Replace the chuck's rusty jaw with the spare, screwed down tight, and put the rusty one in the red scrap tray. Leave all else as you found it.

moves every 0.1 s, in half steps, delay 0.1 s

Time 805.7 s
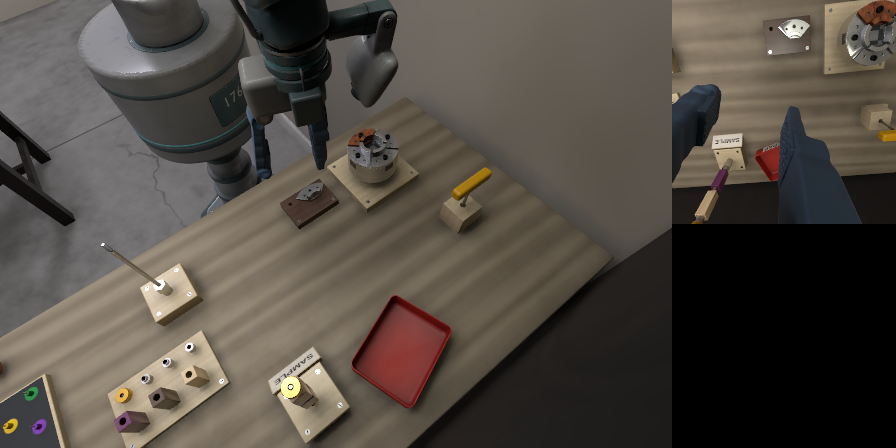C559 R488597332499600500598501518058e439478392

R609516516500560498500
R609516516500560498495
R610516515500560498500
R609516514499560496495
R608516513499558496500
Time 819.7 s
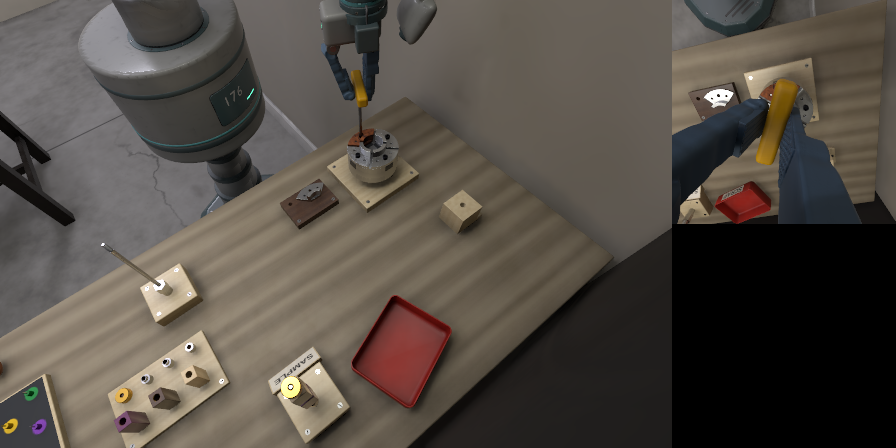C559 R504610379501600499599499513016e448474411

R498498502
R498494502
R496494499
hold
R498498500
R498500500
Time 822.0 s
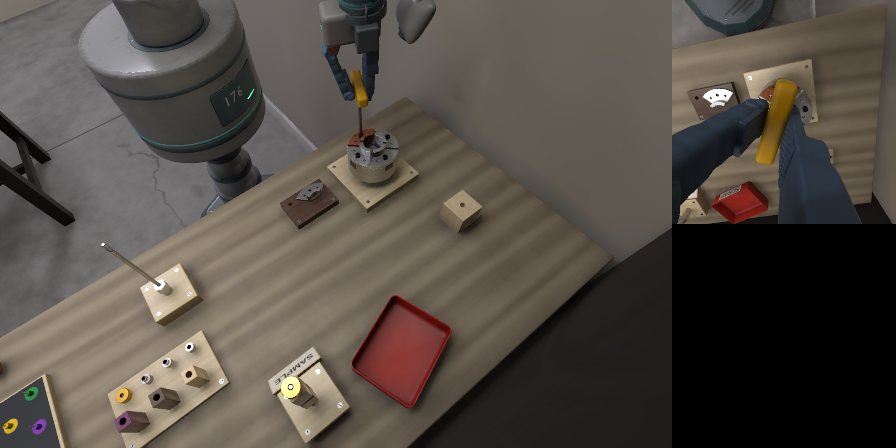C559 R503610379502600499598499520016e447474411

R496498505499438502500
R495498507499436502500
R494498506501436503500
R494498505500436503500
R493498504501438501500
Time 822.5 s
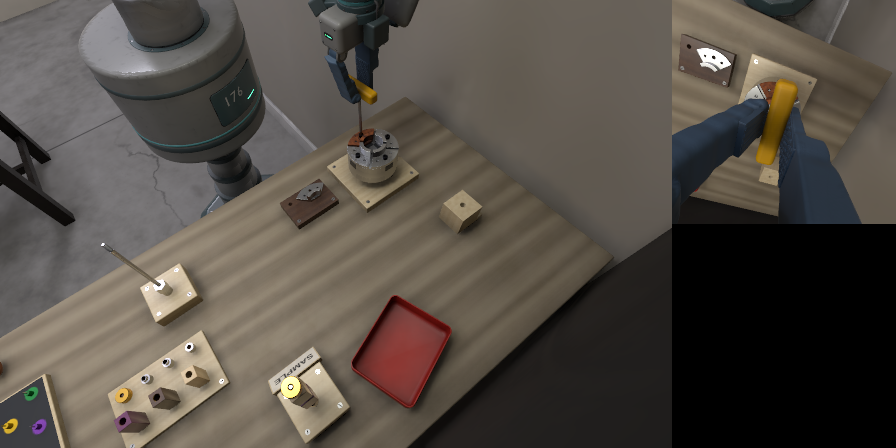C559 R503610380502600499572499570016e447474411

R493498503501442502500
R493500504501450502500
hold
R497502503501498502500
hold
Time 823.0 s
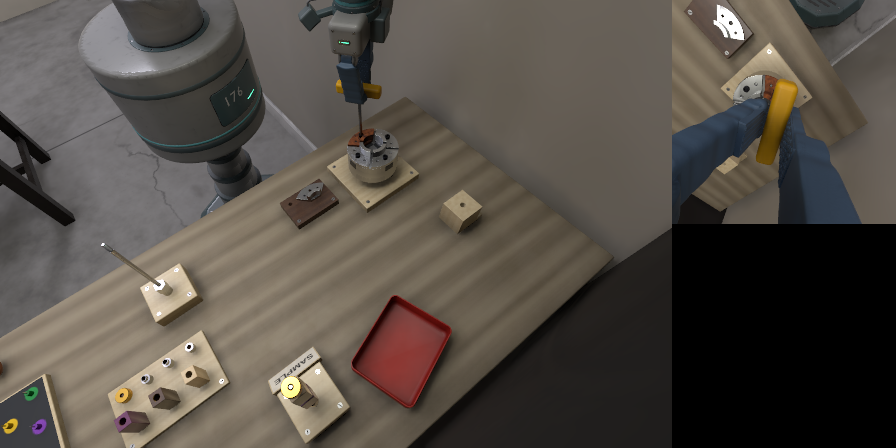C559 R502610380502600500533499594016e446474411

hold
hold
R496498501501482502500
R494498502501458502500
R494498502501430502500
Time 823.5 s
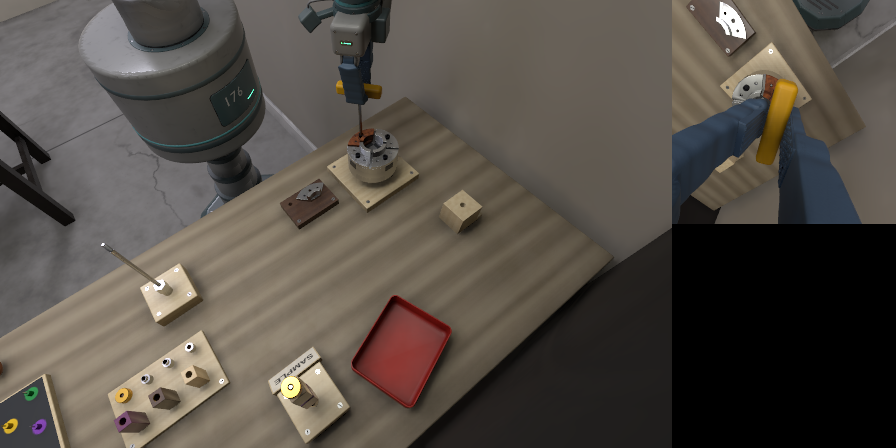C559 R502611380502600500525500597016e447474411

R492498502500408502500
R490498500500398502500
R490498501500394502500
R490498499499394502500
R492498498499396502500
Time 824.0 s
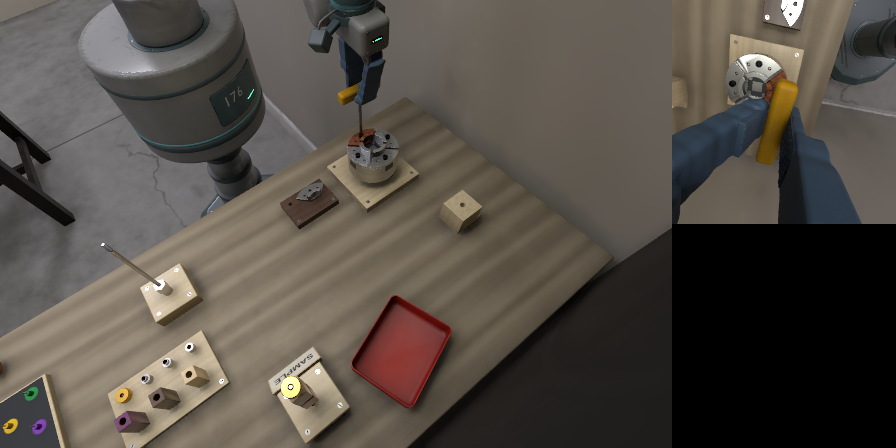C559 R500610380501600501441500580016e446474411

R493498496500396503500
R494498495500394503500
R495498494499394503500
R497498495499394502500
R498498494498394502500
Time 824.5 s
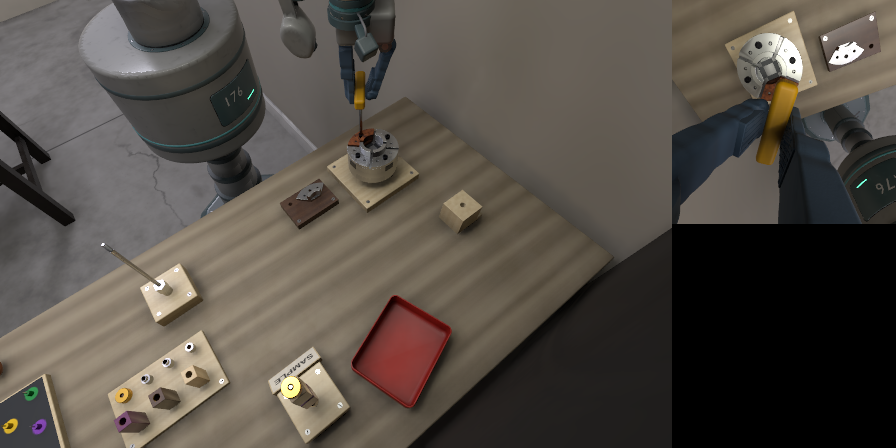C559 R500610378500600501400500495016e446474410

R499498494498400502500
R498498495499420502500
R498496496499444502500
R498492499
R497488500499500504500
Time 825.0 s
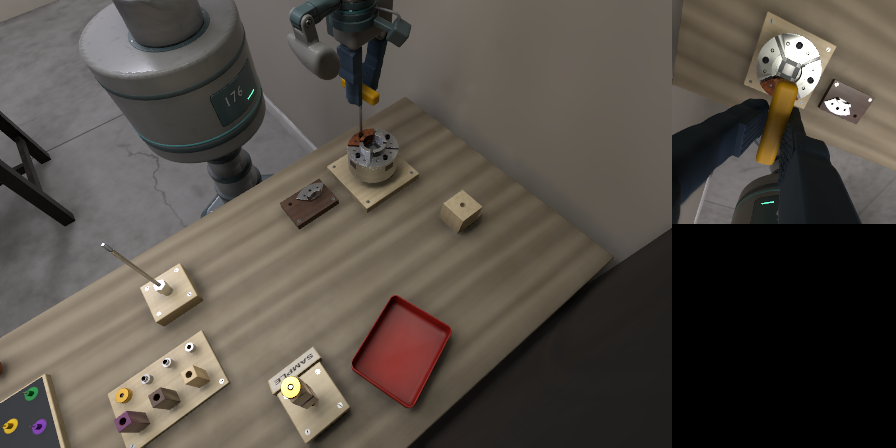C559 R500610377500600501429501430016e446474410

R496488501500520503500
R497492503500538500500
R496496505500568500500
R497498508500596500500
R498498508500608500500
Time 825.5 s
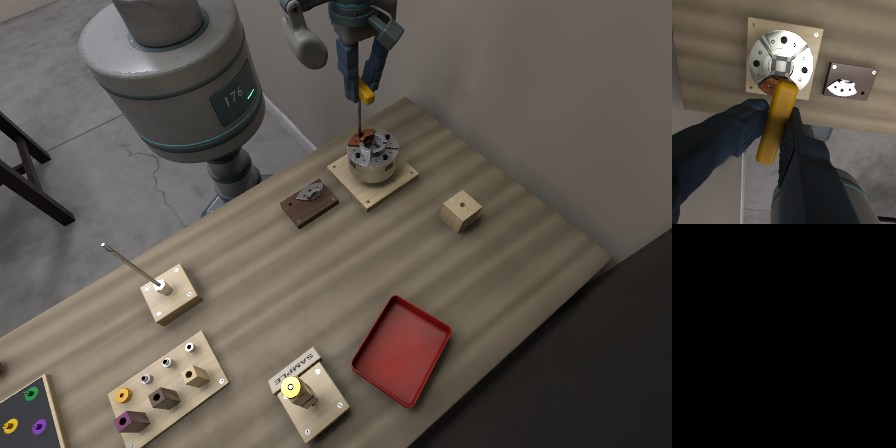C559 R499609378499600501407499463016e446474410

R500496508500608500500
R499496508500608500500
R501498510500610500500
R503498508500610500500
R504498507502608499500
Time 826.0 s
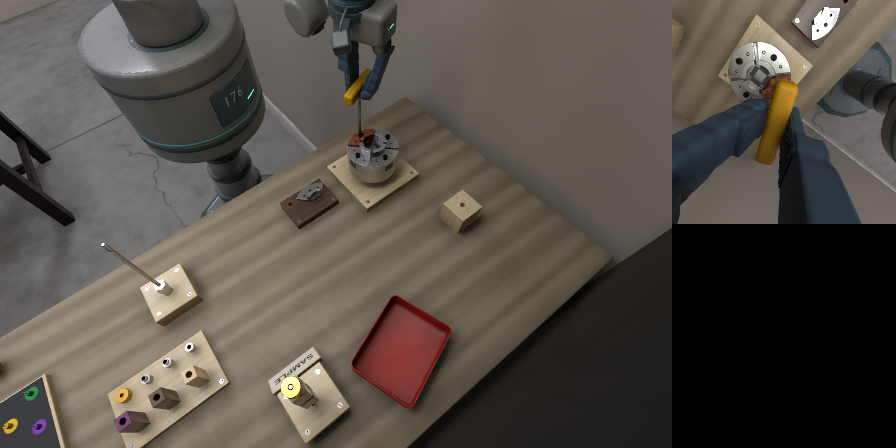C559 R500609380499600501420499560016e445473411

R505496506501608499500
R505496503500610500500
R505498502500610500500
R506498501500610498500
R506498500500610498500
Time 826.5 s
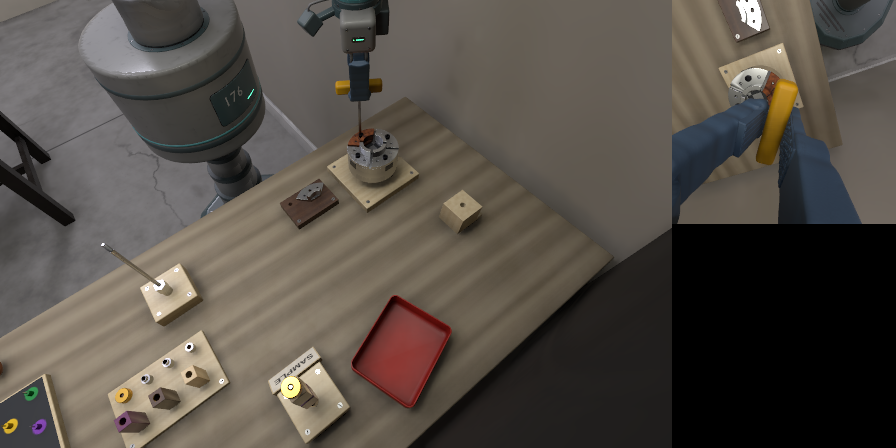C559 R502609381501600501510499599016e446473412

R506498499500610500500
R505498496500610500500
R504496495500610500500
R501496493500610500500
R500498493501610498500
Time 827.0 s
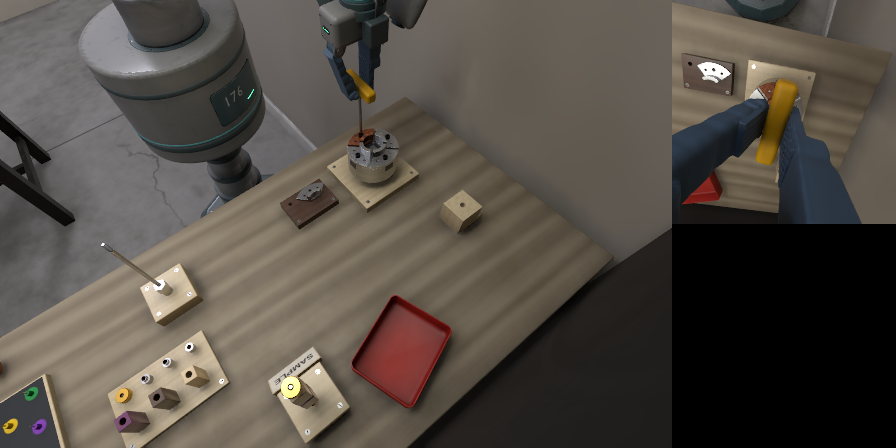C559 R504609379501600500591499542016e447474411

R498498493501610498500
R497498494500608500500
R496498494500608500500
R494498495500610500500
R493496495500610500500
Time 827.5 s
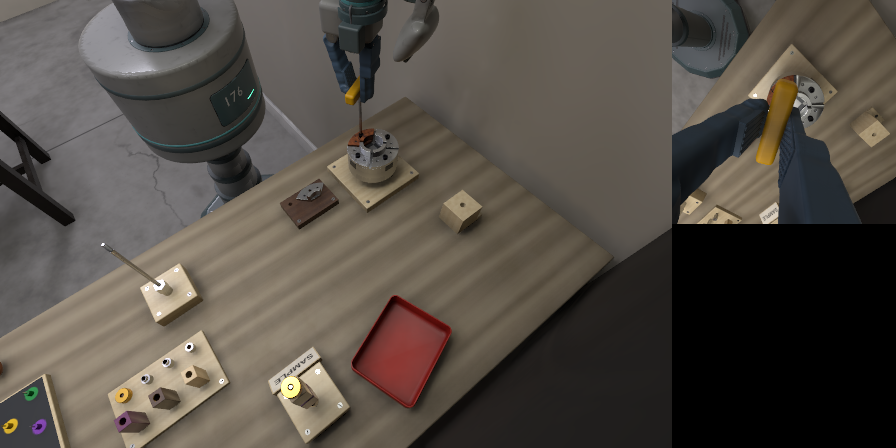C559 R503609377500600499583499444016e447474410

R493496495500606500500
R494498498500584500500
R494500499500558500500
R496500501500532500500
R498502501
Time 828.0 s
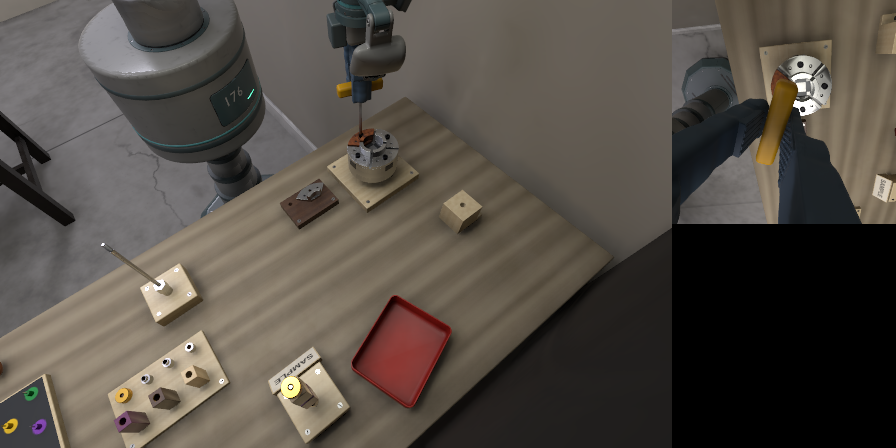C559 R502609376499600499521499402016e447474410

R498504502
R498506502
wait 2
R498500502
R497494504
R498494502
R498494500
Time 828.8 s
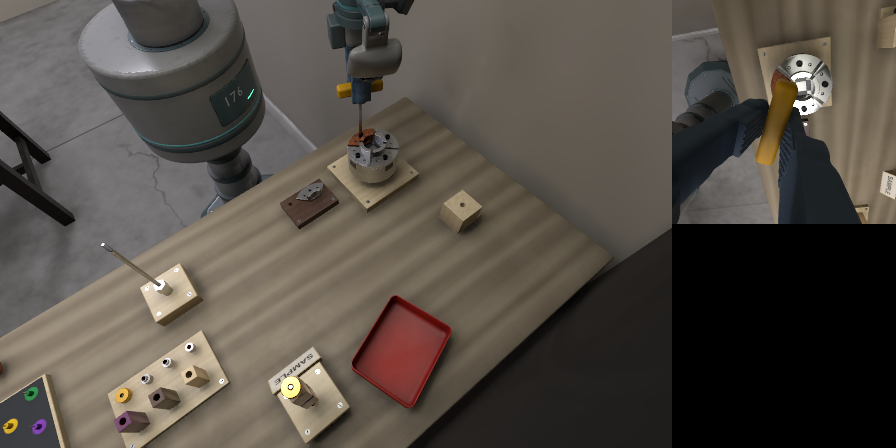C559 R502609377499600499519500402016e447474410

R498498498
R500502500
R500504502
R498504502
hold
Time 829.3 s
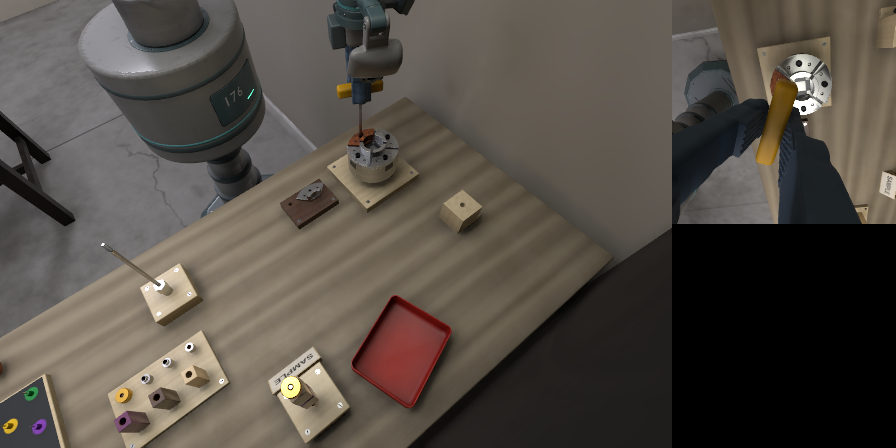C559 R502610376499600499519499402016e447475410

hold
R498498502
R497492504
R497486504
R498484502
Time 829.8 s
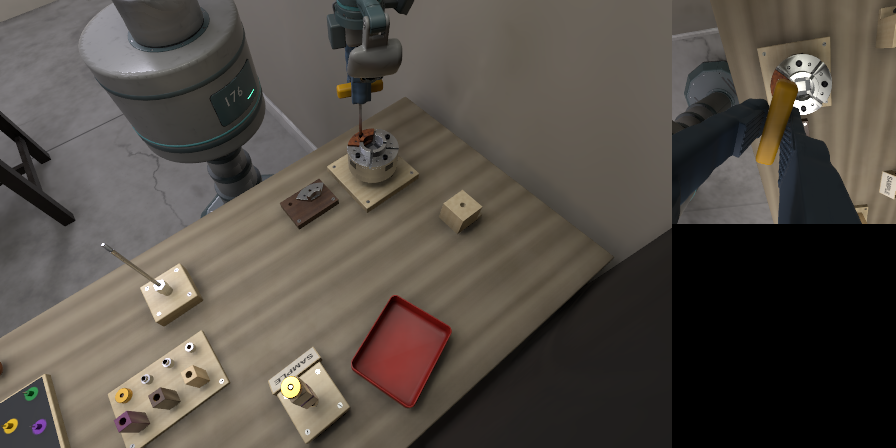C559 R502609376499600499519500402016e447474410

R498488500
R500494500500502500500
hold
hold
hold
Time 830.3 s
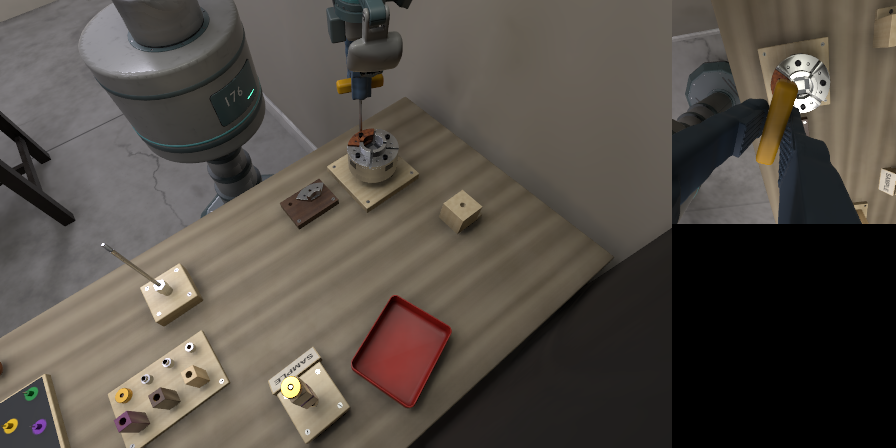C559 R502607376499600499518499402016e446474410

R499502504
R501508504500498500500
R499508504
R500504502
R498500502
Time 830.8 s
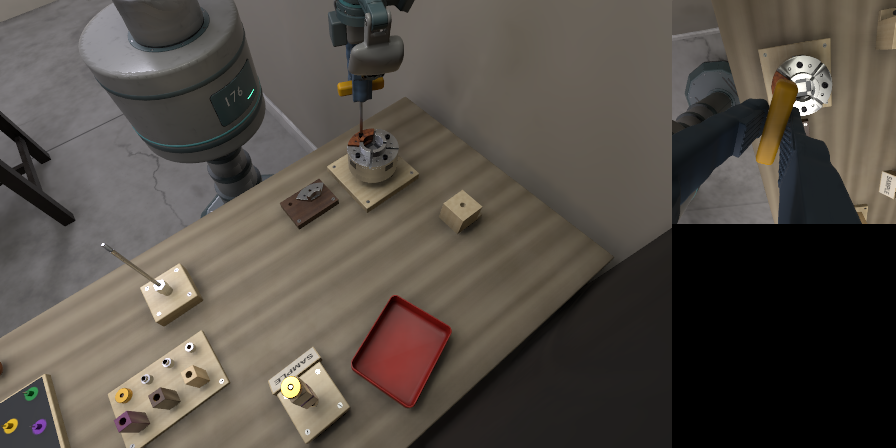C559 R502609377499600499519500402016e447474410

R498500502
R498502502
R500506500
hold
R500500502
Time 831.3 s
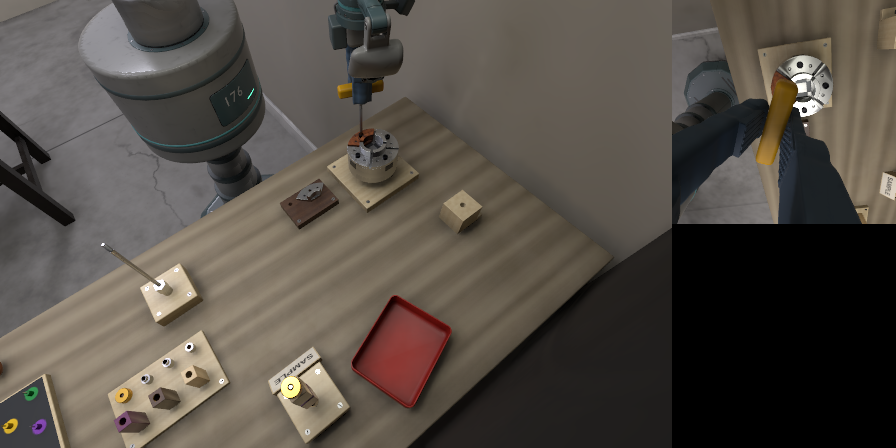C559 R502610377499600499519499402016e448475410

hold
hold
R500498502500480498500
R500498502500454498500
R503498505500426500500
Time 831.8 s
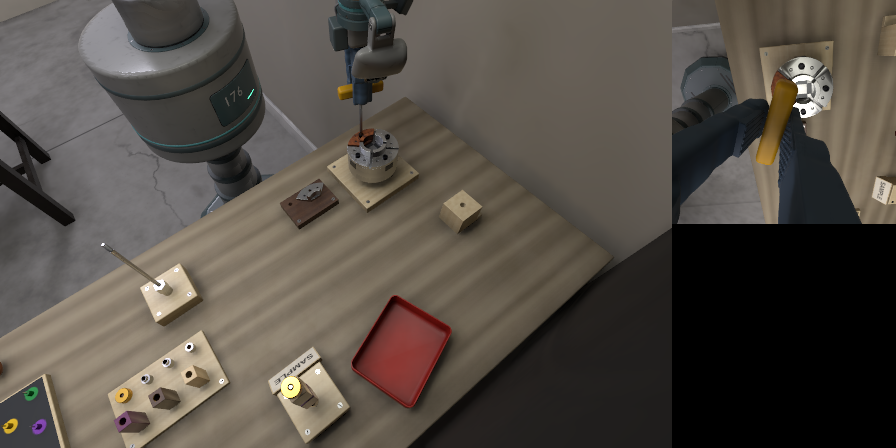C559 R502610377499600499530499405016e448475410

R504498506500404500500
R505498507500392500500
R503498508501390498500
R502498509502390499500
R501498511502392499500
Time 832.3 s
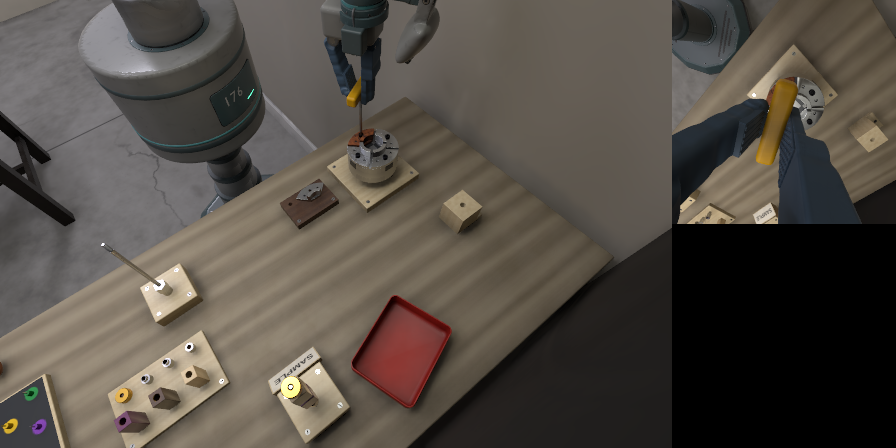C559 R504610378500600499594500467016e448475410

R498498511502392500500
R498498510502390498500
R496498510502390498500
R494498510502390501500
R493498510502392501500
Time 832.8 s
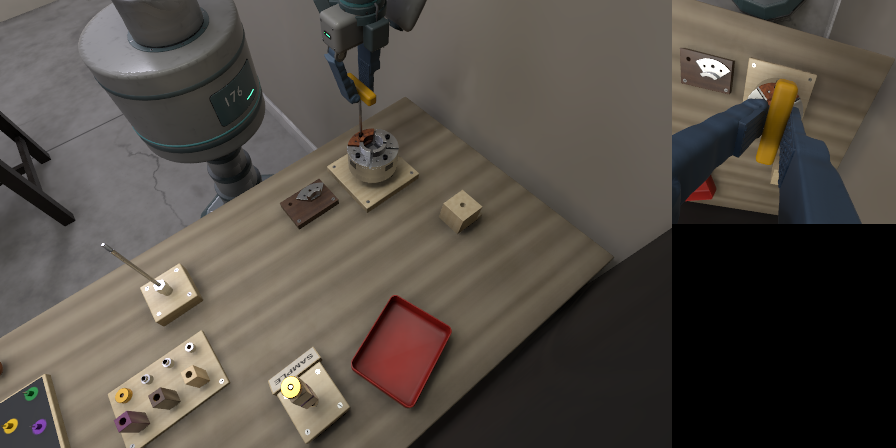C559 R503610380501600499577500564016e448474411

R491498508503392500500
R490498507503390501500
R491498504503390501500
R490498504502390502500
R490498502502390500500
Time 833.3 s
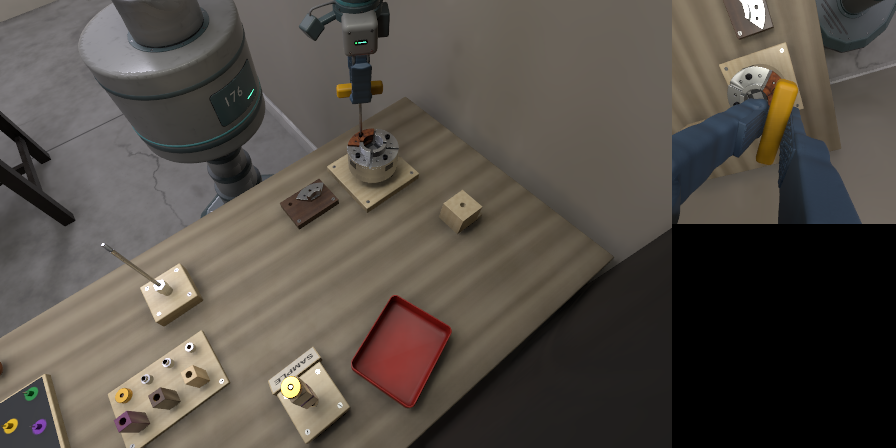C559 R502610381501600500485500599016e447474411

R490498499502392501500
R492498498502392501500
R494498498500390503500
R493498498500390500500
R494498497500390500500
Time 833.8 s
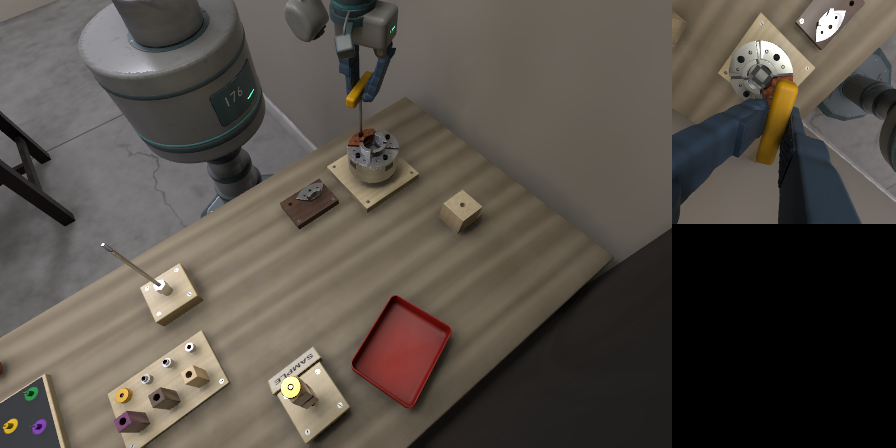C559 R500610379499600501408499538016e446474411

R496498495500390500500
R500498494500390502500
R501498496500394502500
R499498497500416500500
R498498499500442500500
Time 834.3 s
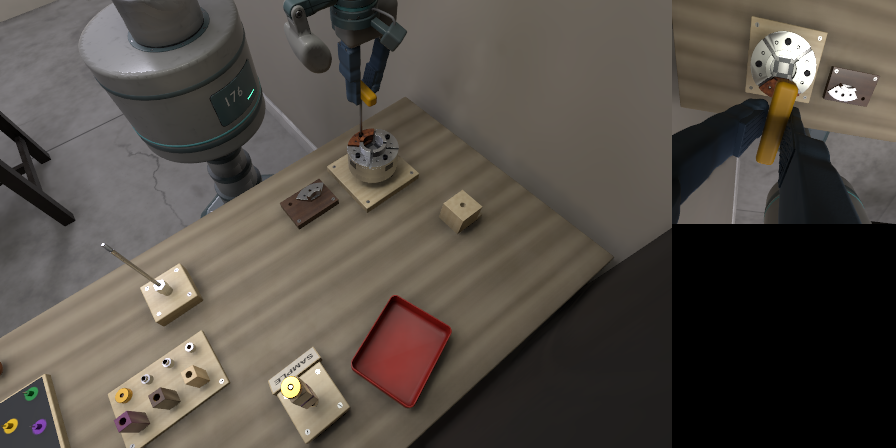C559 R500610378499600500418499443016e446474410

R497492500
R499488501501500501500
R497488503501522501500
R497494503500538500500
R496496505500568500500
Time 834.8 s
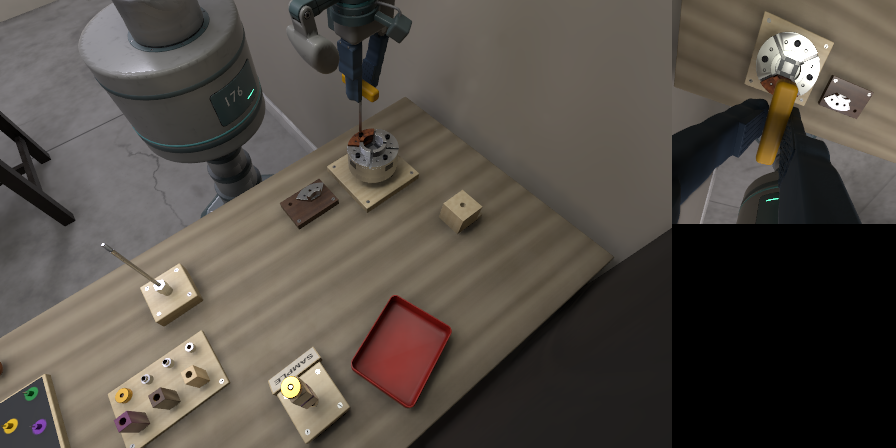C559 R500609378499600500422499437016e446474410

R497496508500594500500
R497498510500606500500
R497498510500608500500
R499498508500610500500
R501496508500610500500
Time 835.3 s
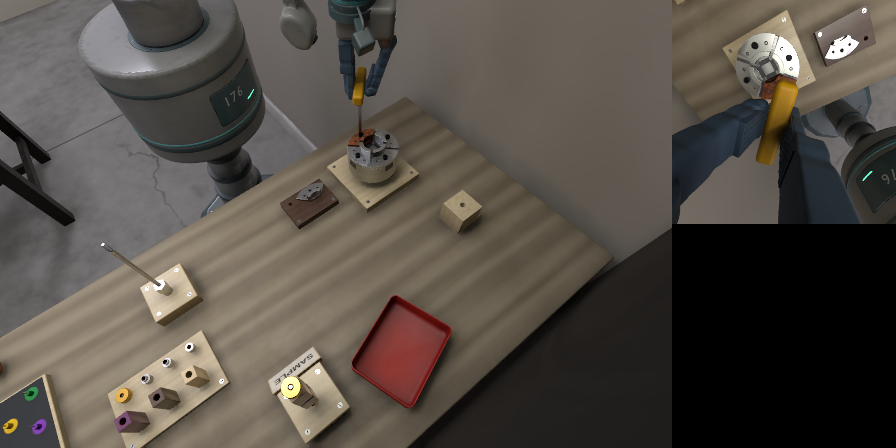C559 R500609379499600501403499522016e445473411

R503498509502610499500
R505498509502610499500
R505498506500608500500
R505496503500608500500
R505496502501610498500
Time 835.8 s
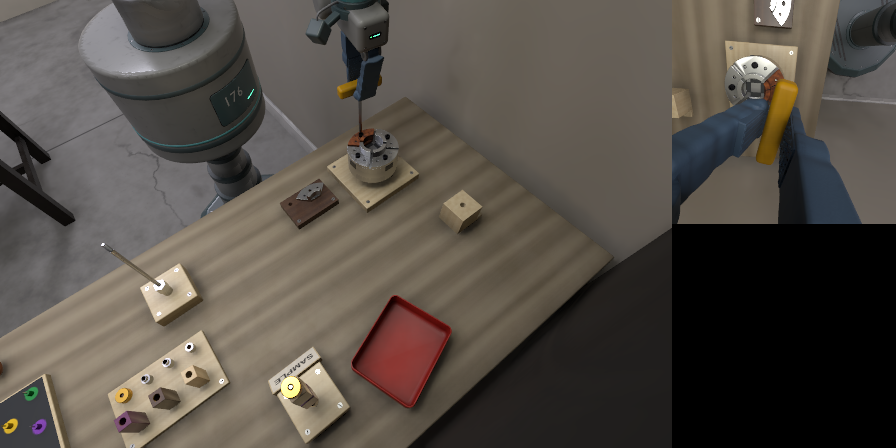C559 R501609381500600501469499595016e446473412

R506498499500610498500
R506498498500610500500
R505498497500610500500
R505498496500610500500
R504498495500610500500
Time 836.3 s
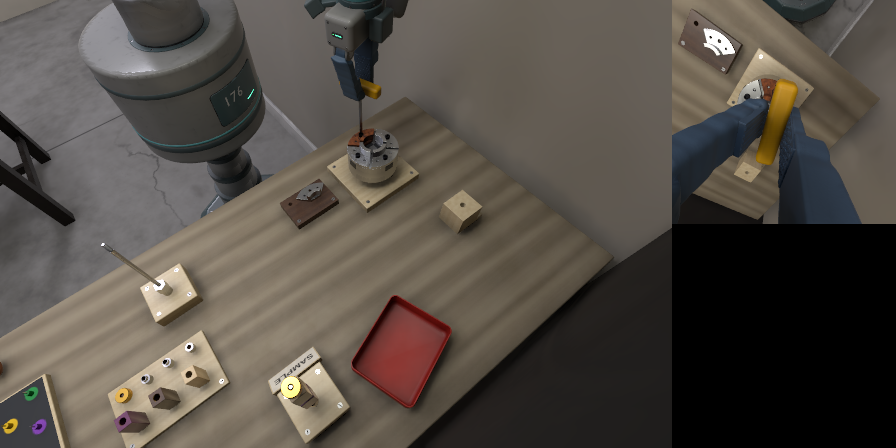C559 R503609380501600500566499575016e446474412

R501498496500610500500
R499498495499610497500
R498496493499610497500
R497496494500610500500
R496498494500608500500
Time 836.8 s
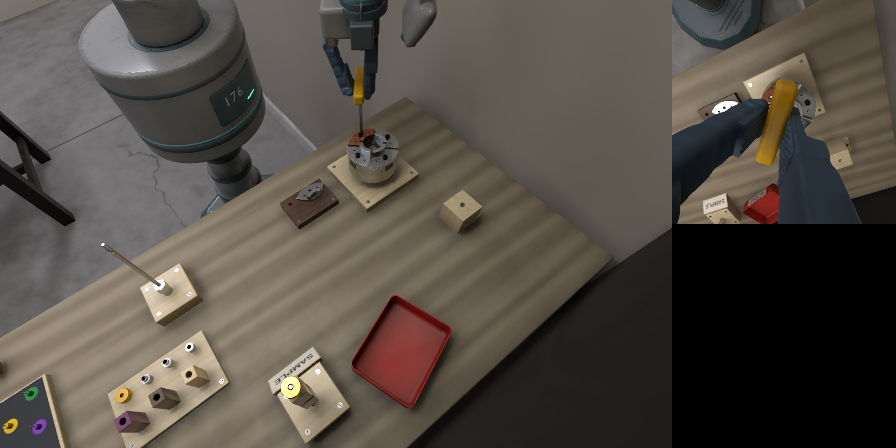C559 R504609379501600499598499482016e447474411

R494498493500608500500
R493496495500610500500
R492498496500606500500
R494498498500584500500
R496498500500558500500
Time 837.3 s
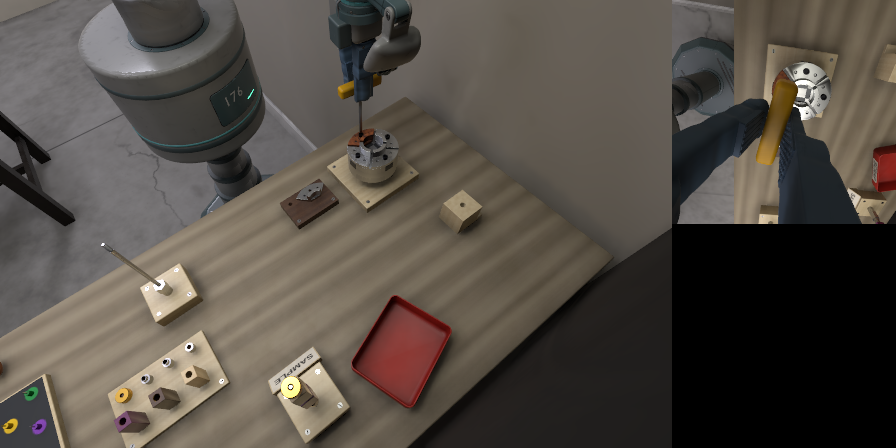C559 R502609377499600499539499408016e447474410

R497500501500532500500
R498502501
R498504500
R498506500
R498504502
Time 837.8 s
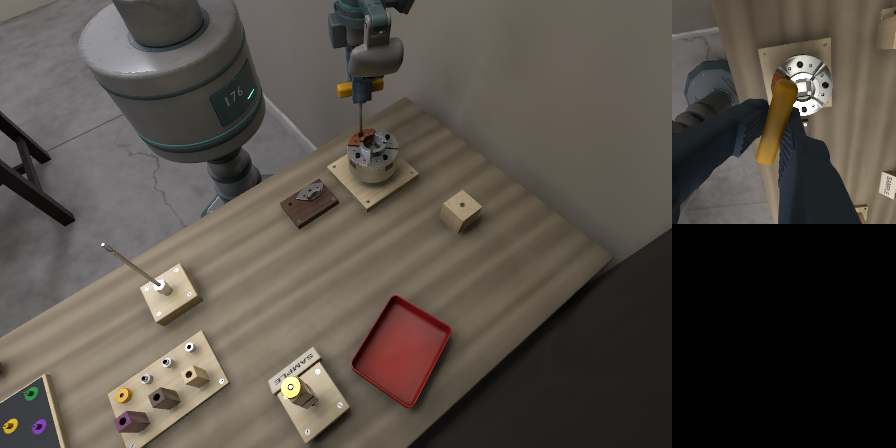C559 R502610377499600499520499402016e447474410

hold
hold
R500498502500480500500
R502498502500456500500
R503498503500426500500
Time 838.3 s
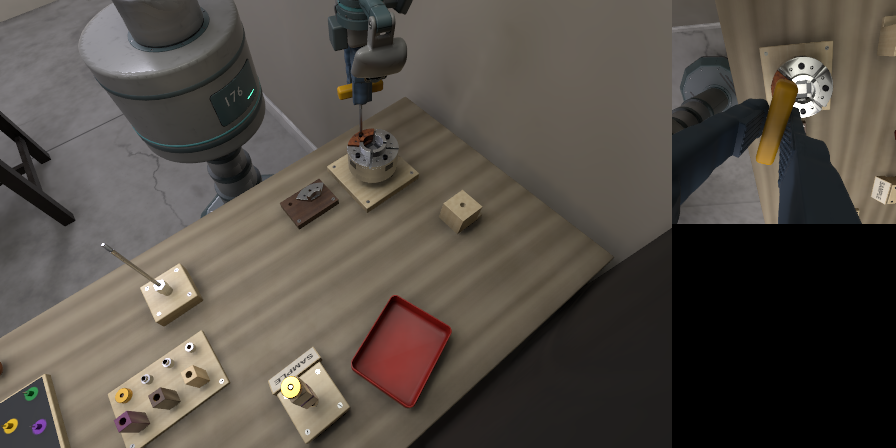C559 R502610377499600499530499405016e448475410

R504498506500402500500
R505498507500392500500
R503498508500392500500
R502498509502392499500
R500498509502390499500
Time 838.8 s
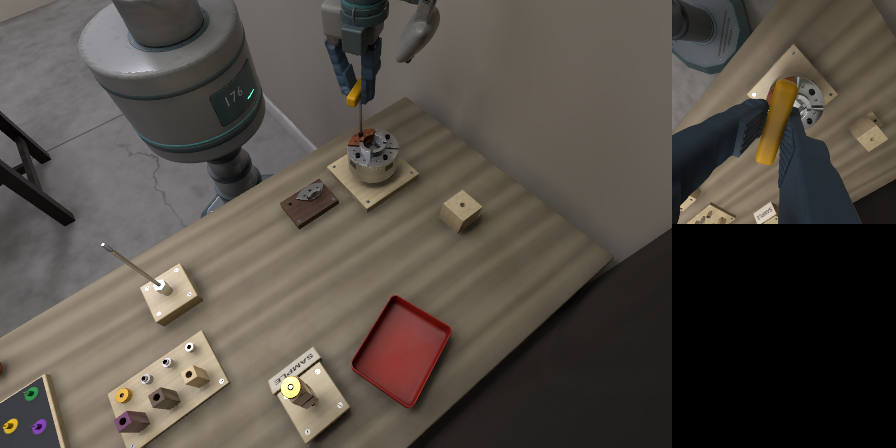C559 R504610378500600498594500467016e448475411

R498498511502390500500
R498498510502390500500
R496498509502390500500
R494498510502390501500
R492498509503392499500
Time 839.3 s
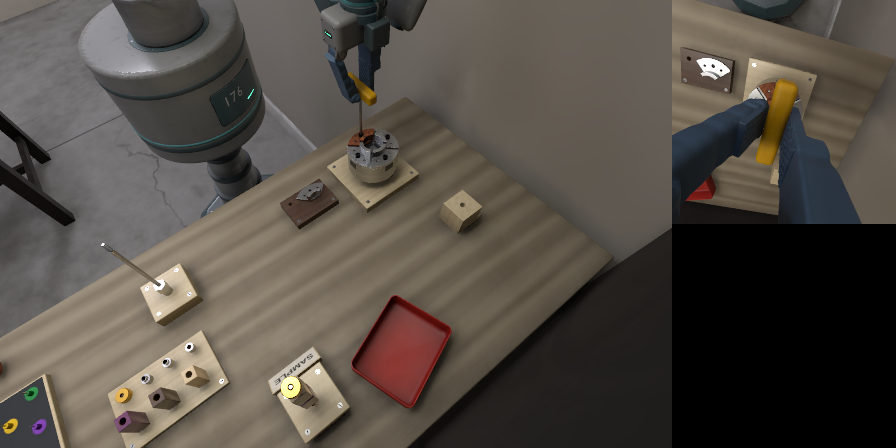C559 R503610380501600499577500564016e448474411

R491498508503392500500
R492498505501390502500
R491498505501390502500
R490498504502390502500
R490498502502390500500
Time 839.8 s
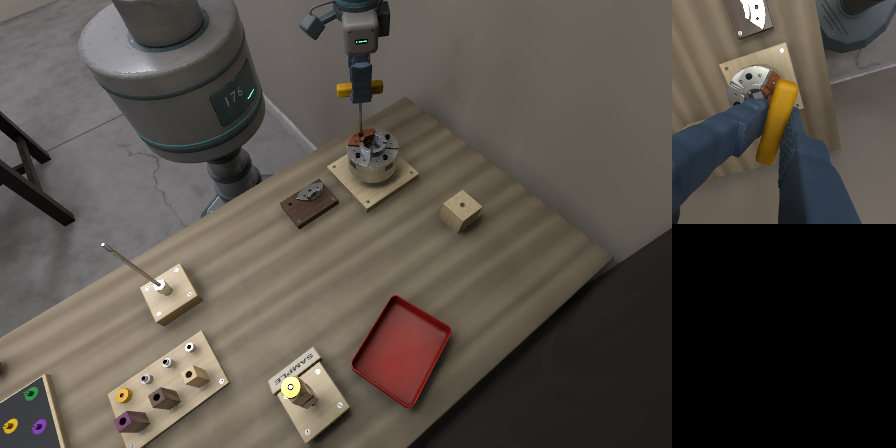C559 R502610381501600500485500599016e447474412

R490498499502390501500
R492498498501390503500
R492498497500390503500
R493498495501390502500
R495498496500392500500
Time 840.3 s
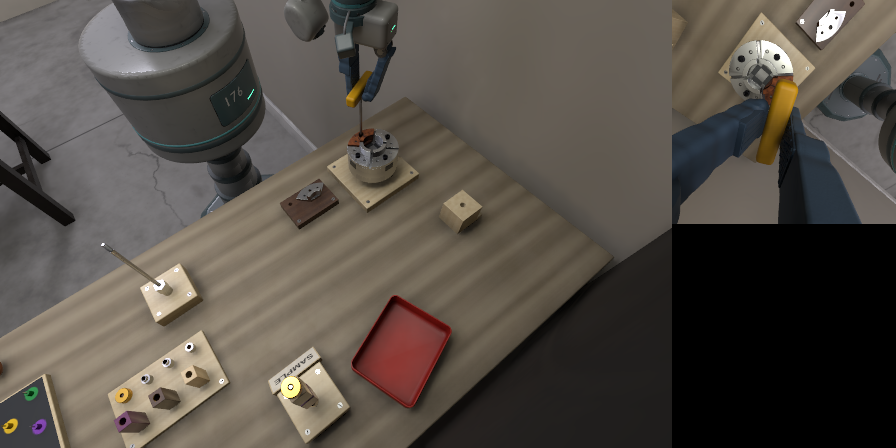C559 R500610379500600501407499538016e446474411

R496498495498392501500
R498498496500390502500
R501498494500394502500
R499498496500414500500
R498498499500442500500
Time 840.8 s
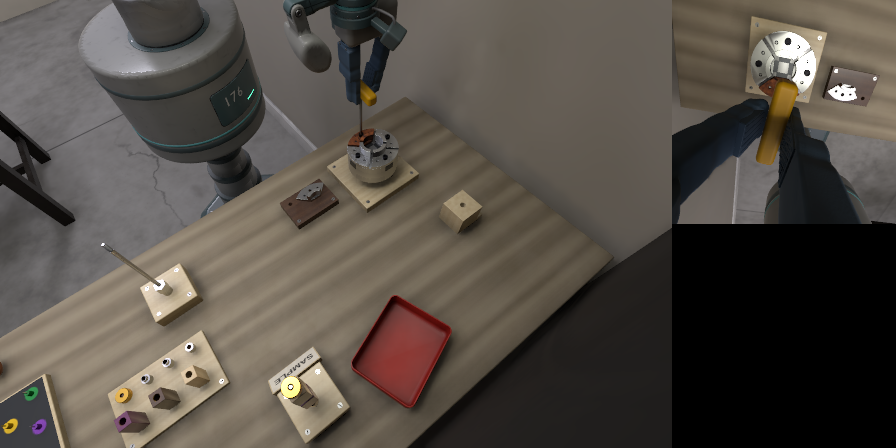C559 R500610378499600500418499443016e446474410

R499492502
R499488501499500501500
R497488503501520501500
R497492503501538499500
R496496505500568500500
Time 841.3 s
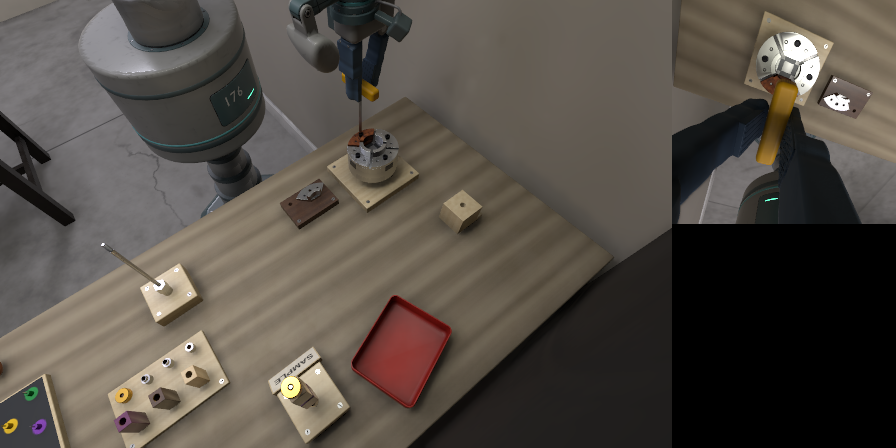C559 R500608378499600500422499437016e446474411

R495498506500594500500
R497498510500606500500
R499496510500610500500
R501496510500610500500
R501498508502610500500
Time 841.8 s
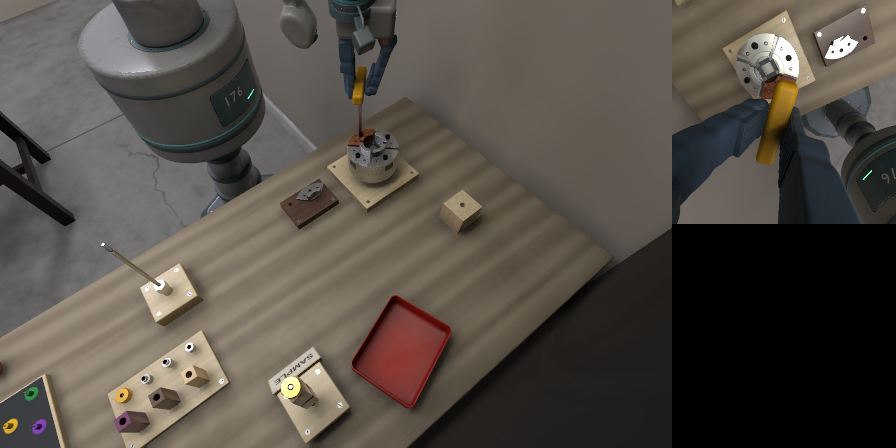C559 R500608379499600501403499523016e445473411

R503498508501610497500
R504498507500608500500
R505498506500608500500
R506498505500610500500
R505496502501610498500
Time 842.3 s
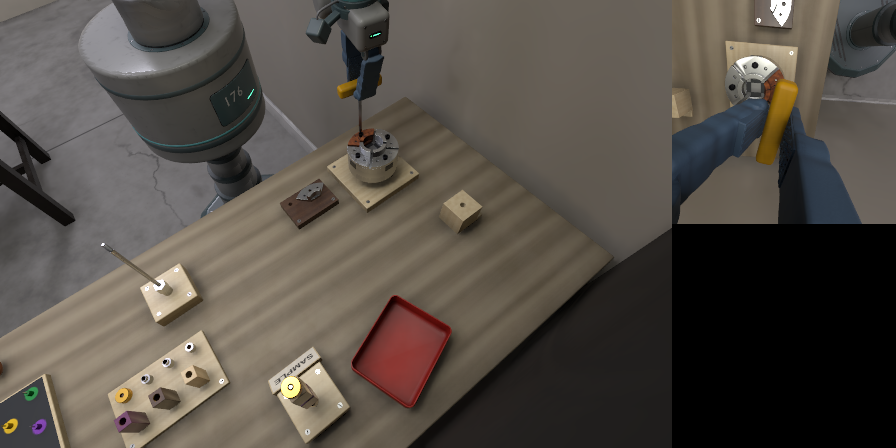C559 R501609381500600501469499595016e446473412

R506496501500610498500
R506498498500610498500
R505498497500610500500
R505498496500610500500
R504498495502608499500
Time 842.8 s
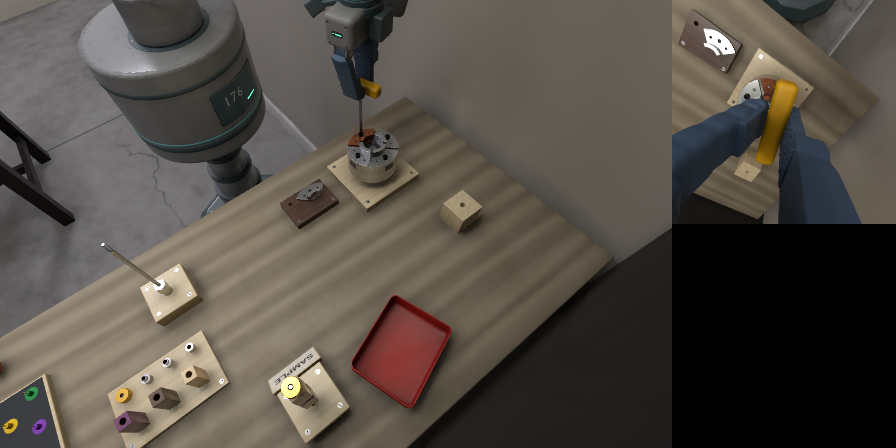C559 R503608380501600500566499575016e446473412

R500498494501608499500
R500498493500610500500
R498498493500610500500
R497498494500610500500
R496496494500610500500
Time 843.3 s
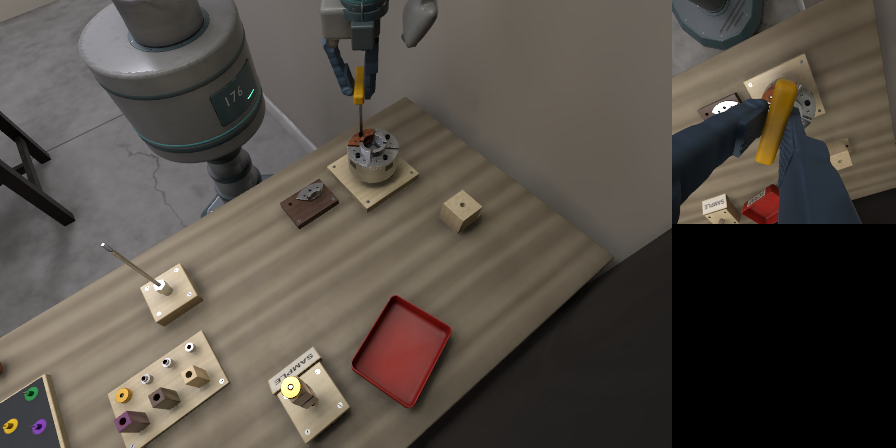C559 R504609378501600500598499483016e447474411

R495496495500610500500
R493498495500610500500
R493498495500606500500
R494498498500584500500
R494498499498558499500
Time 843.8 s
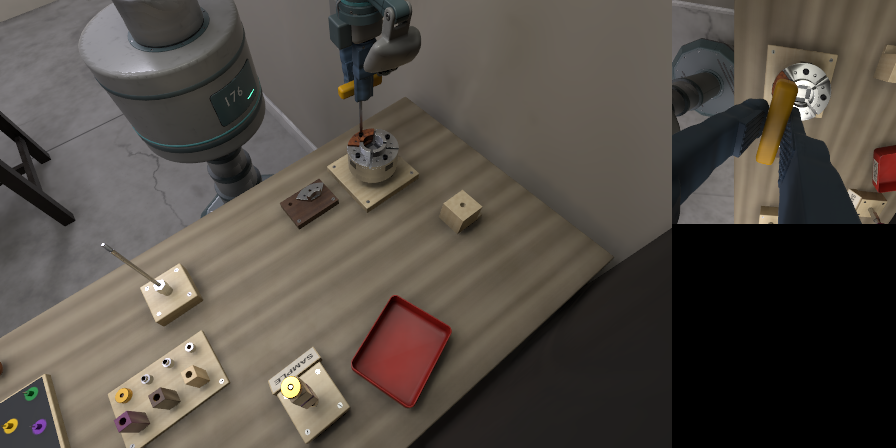C559 R503608377500600499539500408016e447474410

R496500501498530499500
R498502501500510500500
R498504502
R498506502
R498504502500500500500
